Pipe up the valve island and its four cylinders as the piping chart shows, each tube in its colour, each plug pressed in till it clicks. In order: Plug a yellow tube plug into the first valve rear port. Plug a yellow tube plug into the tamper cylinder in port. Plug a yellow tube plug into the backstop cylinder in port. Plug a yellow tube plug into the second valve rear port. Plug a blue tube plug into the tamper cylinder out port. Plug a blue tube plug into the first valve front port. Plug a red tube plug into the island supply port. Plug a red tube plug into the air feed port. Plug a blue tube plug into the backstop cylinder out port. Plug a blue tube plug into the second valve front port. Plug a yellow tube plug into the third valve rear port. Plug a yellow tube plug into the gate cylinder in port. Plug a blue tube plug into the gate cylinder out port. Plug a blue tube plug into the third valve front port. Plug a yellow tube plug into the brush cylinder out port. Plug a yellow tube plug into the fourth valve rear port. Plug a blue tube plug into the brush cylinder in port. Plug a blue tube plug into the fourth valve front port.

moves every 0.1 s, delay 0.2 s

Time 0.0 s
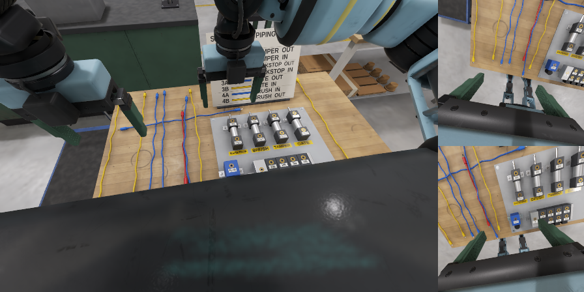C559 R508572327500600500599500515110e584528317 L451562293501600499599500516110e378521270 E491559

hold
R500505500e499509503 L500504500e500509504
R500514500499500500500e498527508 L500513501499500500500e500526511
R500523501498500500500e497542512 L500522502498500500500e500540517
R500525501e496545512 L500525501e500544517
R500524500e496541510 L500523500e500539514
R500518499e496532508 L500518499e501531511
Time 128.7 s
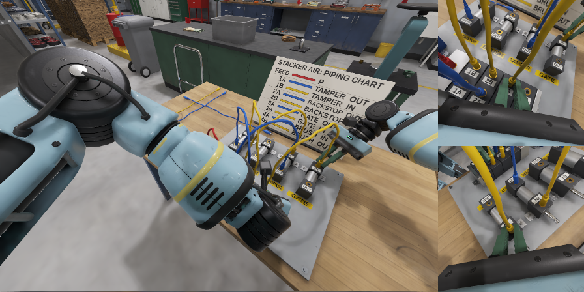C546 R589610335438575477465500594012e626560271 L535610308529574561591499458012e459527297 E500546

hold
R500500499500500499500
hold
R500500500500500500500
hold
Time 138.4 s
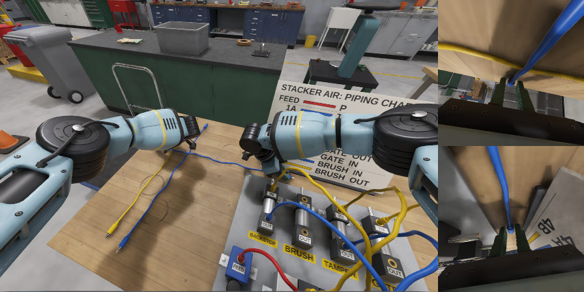C546 R563623332565575487520500598018e583547299 L435623370427564523470500405022e435554301 E500546

hold
R500500500500500500482 L500500500500500500478
hold
hold
hold
hold
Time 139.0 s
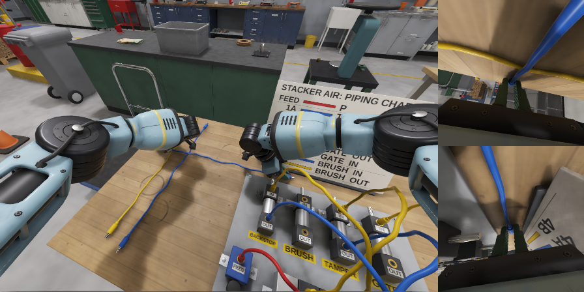C546 R563623332565575487520500598013e583546299 L435623370427564523470500405013e435554301 E500546

hold
R499488500 L502488499
R500475501500500501500 L505474497500499499500
R509470500501501504500e518477495 L511465487499494495500
R519473498501501507500 L518463476498489491500
R526475499502500510500 L520463471498487489500
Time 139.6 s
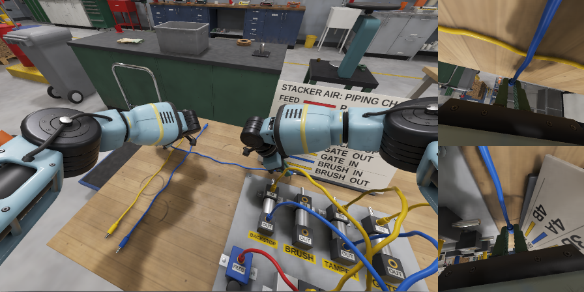C546 R563616332564576487519500598013e585543299 L437616368428566522471501404012e433550301 E500546

R528477499502500511500 L521464469498486489500
R528477498502500510500 L522464468498485488500e489475497
R527478499502500510500 L522465468499485488500e492469496
R525478500502500511500 L524465468499485487500e493463494
R523479501502500511500 L526466467500485487500
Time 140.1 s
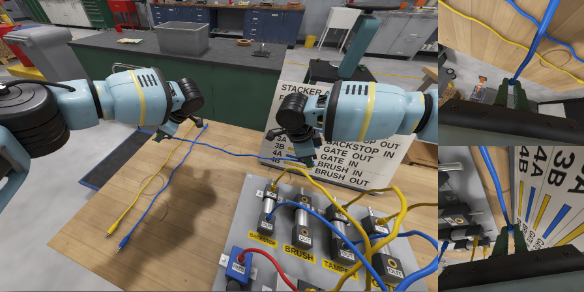C546 R576604331551586490520499598013e605533290 L447598354438579505493502400012e426536300 E500546

R520480503503499510500 L528466467501485488500e494466490
R518480504503499510500 L528468467501486488500e494469490
R516480504502499511500 L530468467502486487500e492477491
R514482505502499511500 L531469467503486488500e491482491
R512482506502499511500 L532469468504486488500e493482491
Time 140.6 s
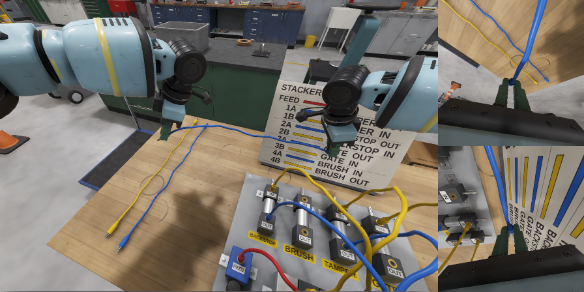C546 R589591332530595496519499598013e621529277 L463577334461592492523502403012e422518296 E500546

R511482507503499511500 L533469468504486488500e495482491
R510483507503498511500 L534470468504486489500e498482491
R509484507502498511500 L534471468505487489500
R507485507502499510500 L532474470505488490500
R506486507502499509500 L528476474505489491500e502489495
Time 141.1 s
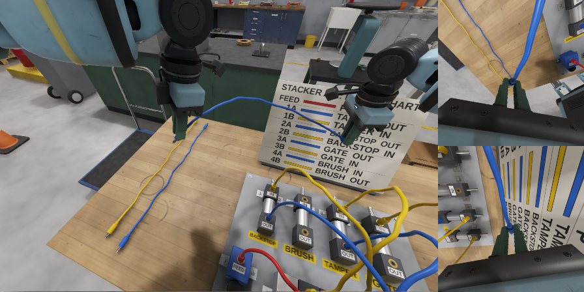C546 R596581336509600501516498599013e628528269 L481560316483598493548502412012e419507290 E500546

R505489506501499507500 L523481479504491493500
R503492504501499506500 L518486483503493495500
R501496502 L510492491
L504497497
R500500501 L501500500500500499500
